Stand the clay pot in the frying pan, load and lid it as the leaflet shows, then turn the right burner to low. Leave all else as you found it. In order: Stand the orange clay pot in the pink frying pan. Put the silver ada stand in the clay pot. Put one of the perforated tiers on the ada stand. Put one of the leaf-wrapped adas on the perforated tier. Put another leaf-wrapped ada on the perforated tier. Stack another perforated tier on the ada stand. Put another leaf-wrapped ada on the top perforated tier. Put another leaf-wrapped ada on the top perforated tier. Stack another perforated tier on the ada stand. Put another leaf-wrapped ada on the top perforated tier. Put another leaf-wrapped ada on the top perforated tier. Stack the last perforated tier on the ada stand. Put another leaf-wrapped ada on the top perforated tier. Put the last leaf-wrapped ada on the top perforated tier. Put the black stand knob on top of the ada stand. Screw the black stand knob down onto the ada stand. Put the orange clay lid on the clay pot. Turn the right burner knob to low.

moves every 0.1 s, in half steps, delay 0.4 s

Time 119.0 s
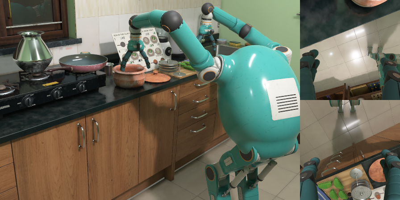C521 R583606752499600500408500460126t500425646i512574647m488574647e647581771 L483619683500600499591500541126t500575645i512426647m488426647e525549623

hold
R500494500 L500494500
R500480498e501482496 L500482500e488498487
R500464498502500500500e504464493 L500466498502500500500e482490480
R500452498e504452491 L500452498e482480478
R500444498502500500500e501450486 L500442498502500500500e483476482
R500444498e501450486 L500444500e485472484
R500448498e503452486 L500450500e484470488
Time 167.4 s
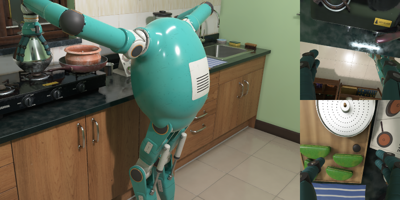C521 R552637851500600499420500560109t500437646i512562647m488563647e586553790 L375590615500600500558500582126t500575645i512426647m488426647e430545567

R500500500500502500500
hold
hold
R498512500500504500500
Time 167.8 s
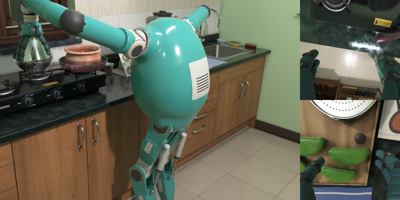C521 R557647856500600500422500562109t500437646i512562647m488563647e583557793 L375590615500600500558500582126t500575645i512426647m488426647e430545567

R500524498500510500500
R500532498
R500534500
R500522500
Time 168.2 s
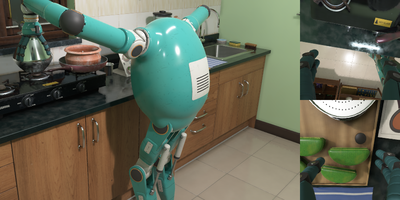C521 R557647856500600500422500563109t500437646i512562647m488563647e582557793 L375590615500600500558500582126t500575645i512426647m488426647e430545567

hold
hold
R502500500500502500500t500506500i500496500m500496500
Rt500507500i500489500m500488500
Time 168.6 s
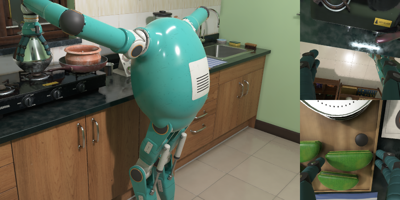C521 R557654856500600500425500566109t500437646i512562647m488563647e581560794 L375590615500600500558500582126t500575645i512426647m488426647e430545567

R502500500t500506500m500489500
Rt500500501i500499500m500501500
Rt500504501i500500501m500502501
R500500500t500509501i500498501m500499501
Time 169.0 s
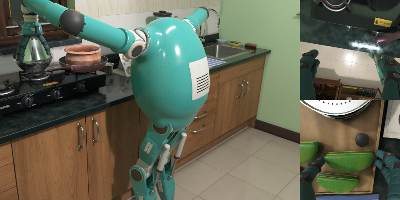C521 R557655855500600500426500567105t500439646i512560646m488561647e581560795 L375590615500600500558500582126t500575645i512426647m488426647e430545567

Rt500510501i500494501m500494501
Rt500509501i500491501m500491501
R500494500t500509501i500490501
R500484500t500509500m500491500
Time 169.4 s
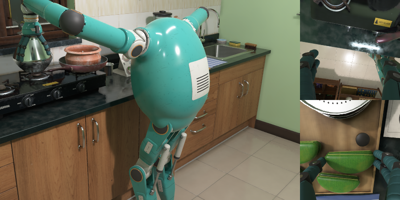C521 R557654855500600500426500567099t500441646i512557647m488558647e581560795 L375590615500600500558500582126t500575645i512426647m488426647e430545567

R498460500t500510500i500492500
R495438497
R478426479500504500500
R454428457500506500500
